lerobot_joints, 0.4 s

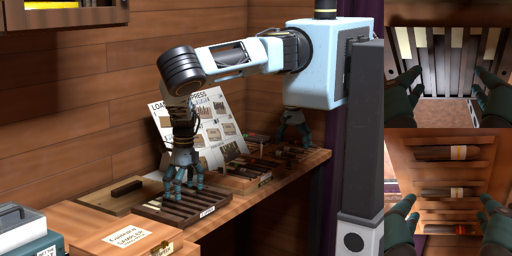R joints 62 86 -101 110 70 -58 32, 331 -422 37, -3 -6 -100, 100 -1 -3, 107, tips 19 -61 131, 19 62 131, -19 61 131, -19 -61 131. L joints 87 72 -125 124 -114 60 -31, 334 283 61, 0 0 -100, -1 -100 0, 86, tips 19 51 131, 19 -51 131, -19 -51 131, -19 52 131. Torso joints 864. Base. Camera -542 1417 617, 58 -78 -25, -80 -60 -1
{"right_j1.pos": 62.5, "right_j2.pos": 85.8, "right_j3.pos": -101.0, "right_j4.pos": 109.8, "right_j5.pos": 70.4, "right_j6.pos": -57.9, "right_j7.pos": 31.7, "right_grip.pos": 96, "right_thumb_x.pos": 18.6, "right_thumb_y.pos": -61.4, "right_thumb_z.pos": 131.3, "right_index_x.pos": 18.6, "right_index_y.pos": 61.7, "right_index_z.pos": 131.4, "right_middle_x.pos": -18.6, "right_middle_y.pos": 61.4, "right_middle_z.pos": 130.9, "right_ring_x.pos": -18.6, "right_ring_y.pos": -61.3, "right_ring_z.pos": 130.9, "left_j1.pos": 86.6, "left_j2.pos": 71.8, "left_j3.pos": -124.6, "left_j4.pos": 123.7, "left_j5.pos": -114.4, "left_j6.pos": 60.2, "left_j7.pos": -31.4, "left_grip.pos": 77, "left_thumb_x.pos": 18.5, "left_thumb_y.pos": 51.1, "left_thumb_z.pos": 130.9, "left_index_x.pos": 18.6, "left_index_y.pos": -51.4, "left_index_z.pos": 131.2, "left_middle_x.pos": -18.6, "left_middle_y.pos": -51.5, "left_middle_z.pos": 131.0, "left_ring_x.pos": -18.6, "left_ring_y.pos": 51.6, "left_ring_z.pos": 131.0, "t1.pos": 863.8, "forward.pos": 0.0, "left.pos": 0.0, "turn_left.pos": 0.0}

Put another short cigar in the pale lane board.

{"right_j1.pos": 60.6, "right_j2.pos": 83.4, "right_j3.pos": -101.9, "right_j4.pos": 106.8, "right_j5.pos": 70.2, "right_j6.pos": -55.3, "right_j7.pos": 31.2, "right_grip.pos": 96, "right_thumb_x.pos": 18.6, "right_thumb_y.pos": -61.6, "right_thumb_z.pos": 131.2, "right_index_x.pos": 18.6, "right_index_y.pos": 61.9, "right_index_z.pos": 131.6, "right_middle_x.pos": -18.6, "right_middle_y.pos": 61.3, "right_middle_z.pos": 131.2, "right_ring_x.pos": -18.6, "right_ring_y.pos": -61.6, "right_ring_z.pos": 131.2, "left_j1.pos": 86.6, "left_j2.pos": 71.9, "left_j3.pos": -124.6, "left_j4.pos": 123.8, "left_j5.pos": -114.5, "left_j6.pos": 60.2, "left_j7.pos": -31.4, "left_grip.pos": 77, "left_thumb_x.pos": 18.5, "left_thumb_y.pos": 51.6, "left_thumb_z.pos": 130.9, "left_index_x.pos": 18.6, "left_index_y.pos": -52.1, "left_index_z.pos": 131.2, "left_middle_x.pos": -18.6, "left_middle_y.pos": -51.4, "left_middle_z.pos": 130.6, "left_ring_x.pos": -18.6, "left_ring_y.pos": 51.3, "left_ring_z.pos": 131.0, "t1.pos": 863.8, "forward.pos": 0.2, "left.pos": -0.2, "turn_left.pos": 0.0}
